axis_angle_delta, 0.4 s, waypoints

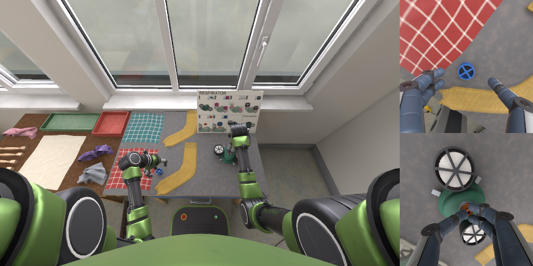R 491 -192 828, -21 12 -97, -85 46 24, 0, tips 0 -7 144, 12 12 146, -12 9 146. L 371 248 818, 0 0 -100, 57 -82 0, 79, tips 0 49 145, 12 -47 147, -12 -47 147. Base. Head 0 57. Camera 102 0 1633, 54 0 -84, 0 -100 0

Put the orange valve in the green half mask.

right position: 0.0 0.0 0.1; rotation: -1.00 0.07 0.01 0.5; gripper: 2.7; thumb: 0.0 -1.8 0.2; index: 0.0 0.8 0.1; middle: 0.0 1.2 0.1
left position: 0.0 0.0 0.0; gripper: 7.9; thumb: 0.0 -0.1 0.0; index: 0.0 -0.1 0.0; middle: 0.0 0.0 0.0
base: 0.0 0.0 0.0
